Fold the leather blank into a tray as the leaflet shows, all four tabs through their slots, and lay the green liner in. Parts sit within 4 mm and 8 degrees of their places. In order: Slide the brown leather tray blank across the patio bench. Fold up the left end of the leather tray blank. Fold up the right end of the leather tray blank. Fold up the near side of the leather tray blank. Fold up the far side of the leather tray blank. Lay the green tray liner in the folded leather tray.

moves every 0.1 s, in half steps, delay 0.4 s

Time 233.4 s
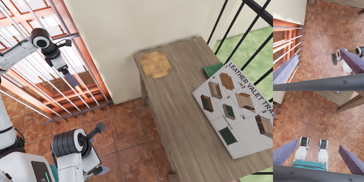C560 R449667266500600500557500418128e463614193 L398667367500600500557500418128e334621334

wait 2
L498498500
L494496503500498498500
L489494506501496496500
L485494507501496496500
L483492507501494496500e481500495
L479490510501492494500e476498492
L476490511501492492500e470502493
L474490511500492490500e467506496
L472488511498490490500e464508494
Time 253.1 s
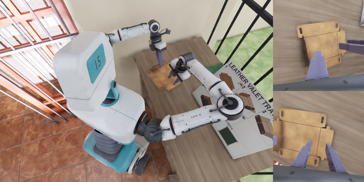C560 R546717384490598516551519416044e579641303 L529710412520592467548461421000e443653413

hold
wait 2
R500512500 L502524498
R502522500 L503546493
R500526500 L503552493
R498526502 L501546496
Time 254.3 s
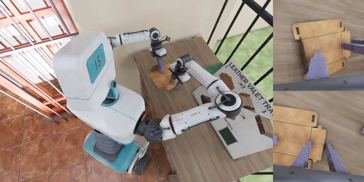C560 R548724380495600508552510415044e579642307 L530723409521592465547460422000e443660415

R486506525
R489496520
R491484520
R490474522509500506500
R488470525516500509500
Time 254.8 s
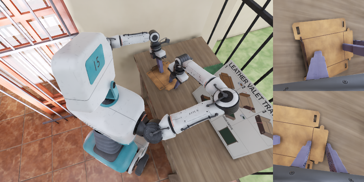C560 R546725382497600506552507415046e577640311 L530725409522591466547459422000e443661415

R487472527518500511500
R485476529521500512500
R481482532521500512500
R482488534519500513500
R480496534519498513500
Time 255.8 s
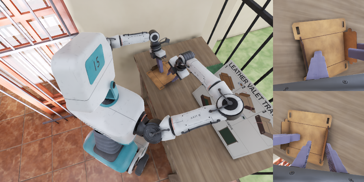C560 R542713390486595526549530418044e579641304 L530725409522591466547460422000e443661415

R491542518
R493532518
R496528513
R499524506
R501516504
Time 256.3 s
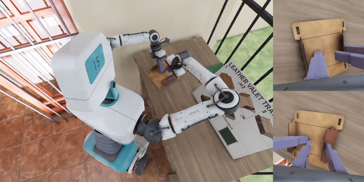C560 R537718397483595528549532419044e578642311 L530725409522591466547459422000e443660415

hold
L501532496
hold
hold
hold
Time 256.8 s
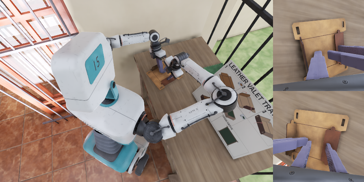C560 R536721399484595528549532419044e578643313 L530725409522591466547460422000e443660415

hold
R501510504
R502496502
R504480497
R510468490
R515468481
R520476474
R521484470
R521492472e506500464 L501526496
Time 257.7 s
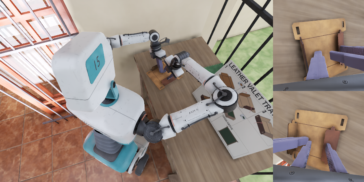C560 R537718398484595528549532419044e578642312 L530725409522591466547459422000e443660415

R516494477 L501516496
R510486488 L502504498
R506478497498502500500 L499488496498498500500
R509474502490518502500 L493464495501482504500
R515472503480536504483 L483440497501464508517
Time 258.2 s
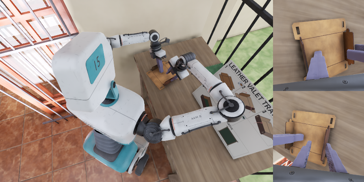C560 R542712389483594528549533419044e580642300 L530724409521591466547460422000e443660415

R518474507473548507500 L474434491502450510500e457432508
R517478513469556508465 L469440487503440514535
R513484516467560508500e466468561 L468454483503438516500
R508492519467560508473 L470466479503438514523
R504498524469560506500 L469480477503436514500
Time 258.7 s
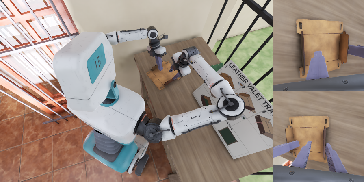C560 R545705390486597519526522406044e577637305 L526713408524593472567463436000e436650416

R498506525469560506500 L471490473503436514500e489440474
R493514526469560508500 L475502472503436516500e502444467
R489522528469560508500 L480514469503436516500e514456465
R486534533469560508500 L486530468503436514500e528466462
R479546532469558508500 L492542467503438514500e539474458
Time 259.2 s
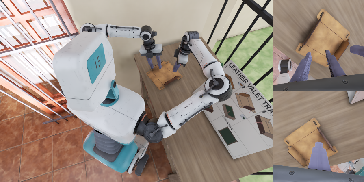C560 R547703395483599498474494404000e570632320 L519705403523597489595475481044e428636414

R473554529472552505500e480556557 L502554469502446512500e550490462
R474556525478542504500 L510556476502458510500e551504470
R484536515488522502500 L508534488501476506500
R495512505498506500500 L503510495
L500500498
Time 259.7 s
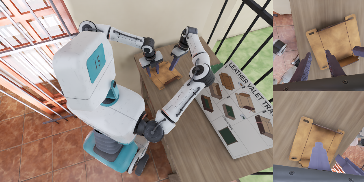C560 R543711403470593481429465439000e560639340 L515712394512599503592488538044e434624403

hold
R502502500 L500504502
R498516500 L500522502
R496532499 L499538504
R498540498 L501536504
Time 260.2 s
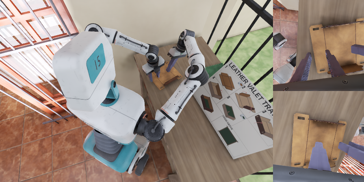C560 R540718406465591479422459453000e558646346 L516718391508600505585490551044e441625399

R498536498 L503526504
R498530500 L507512505
R498534500 L512508508
R498534500 L521508512
L528504517
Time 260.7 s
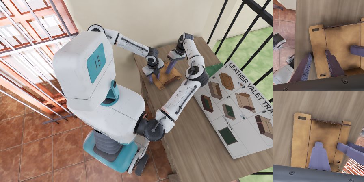C560 R539724405465591479422459453000e559649346 L516725392508600505585491551044e442628400

L521496514
L519484513503498493500
L521472514504498489500e486478492
L523470516507500484500
L528470519511500482500
